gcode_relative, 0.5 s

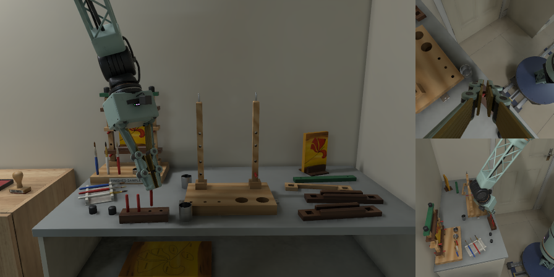R 593 181 113, -4 -43 -90, -99 11 0, 7. Base. Camera 133 -440 402, 72 65 -23, 67 -74 -2

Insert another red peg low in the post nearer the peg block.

G91 G1 X18.0 Y-12.2 Z4.9 A17.7 B-1.7 C-9.3 S0.5
